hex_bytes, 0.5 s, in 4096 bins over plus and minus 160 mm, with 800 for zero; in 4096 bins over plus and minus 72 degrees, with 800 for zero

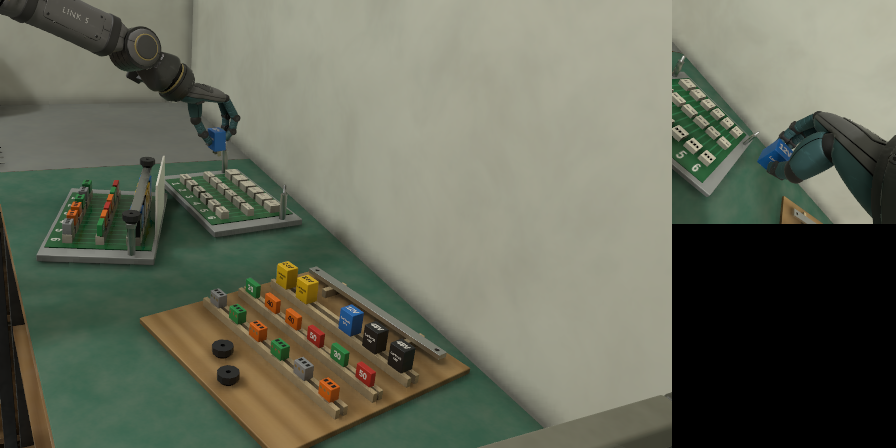R -169 386 1240, 21 97 14, 81 -25 53, 18, tips 11 24 105, 20 55 105, 5 55 105. Base. Camera 590, 4 39 92, 99 -11 0

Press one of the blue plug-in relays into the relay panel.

83685787E800800800F5681480B801800800800800800800800800800
